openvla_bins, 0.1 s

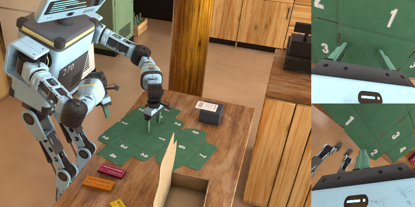R -248 62 1877, 20 87 44, 50 30 -81, 0. L -14 112 1934, -4 84 53, -55 43 -72, 90. Base. Camera 1148, 4 -85 -53

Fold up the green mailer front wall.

126 131 135 124 120 117 1 128 131 130 128 128 128 209 128 128 128
